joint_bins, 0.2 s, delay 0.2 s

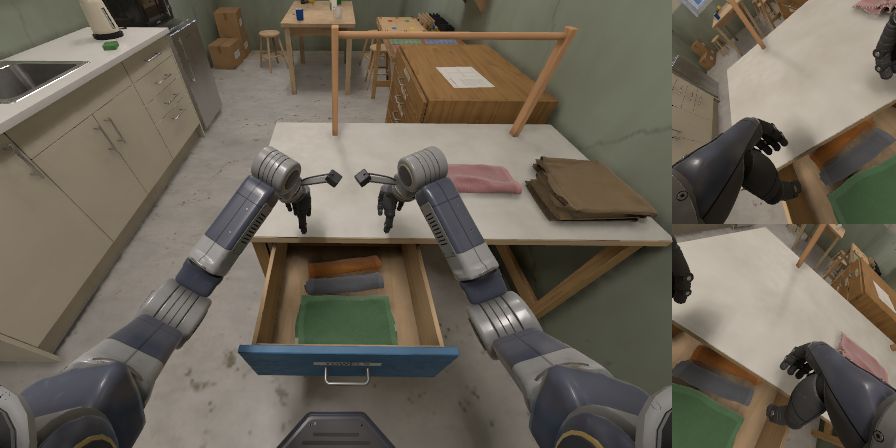R joints 17 49 -38 81 22 -92 26, 585 -126 905, -15 5 -99, 99 1 -15, 55, tips 15 12 124, 21 82 125, 4 82 125, -13 82 122, -28 84 109. L joints 13 52 -45 80 23 -91 35, 582 84 904, -15 -6 -99, -99 -1 15, 54, tips 15 -12 125, 21 -81 125, 4 -82 125, -13 -82 121, -28 -84 109. Torso joints 555. Base. Head 0 48. Camera 111 4 1414, 67 0 -74, 0 -100 0

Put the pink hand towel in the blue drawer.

128 128 128 129 128 127 129 147 128 128 128 128 128 128 128 128 128 128 128 128 128 128 128 129 127 128 130 127 127 128 145 128 128 128 128 128 128 128 128 128 128 128 128 128 128 128 128 144 100 128 128 128
